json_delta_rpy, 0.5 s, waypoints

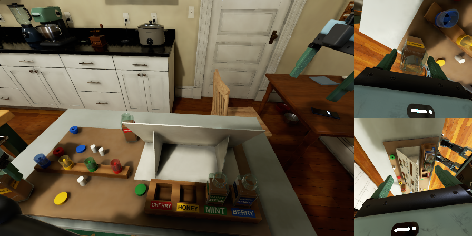R 570 -209 414, -9 24 -97, -94 -33 1, 110. L 252 625 122, -2 -1 -100, 51 -86 0, 80. Base. Head 15 40. Camera 167 22 580, 74 20 -64, 26 -97 0

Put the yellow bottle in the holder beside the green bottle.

{"right": {"position": {"x": -0.5, "y": 0.0, "z": 1.0}, "rotation": {"roll": 0.0, "pitch": 0.1, "yaw": 0.7}}, "left": {"position": {"x": 0.0, "y": 0.0, "z": -8.0}, "rotation": {"roll": 0.4, "pitch": -0.1, "yaw": -0.8}, "grip": 0.35}, "base": {"forward": -0.1, "left": 0.1, "turn_left": 0.0}, "head": {"pan": -0.1, "tilt": 0.0}}
